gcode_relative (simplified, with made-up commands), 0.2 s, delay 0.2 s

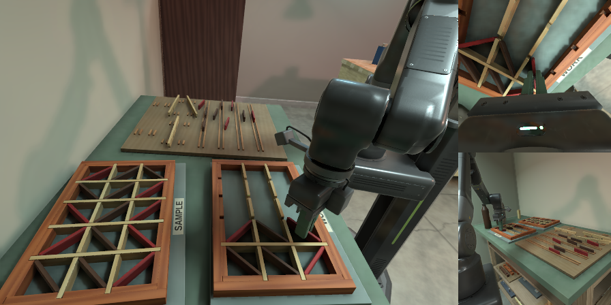R 288 472 35, 0 0 -100, -58 -81 0, 5. Camera 388 796 368, 13 -84 -53, -98 -20 8

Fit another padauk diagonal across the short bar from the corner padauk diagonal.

G91 G1 X1.4 Y2.4 Z-1.1 A-0.1 B0.0 C4.2 S0.0
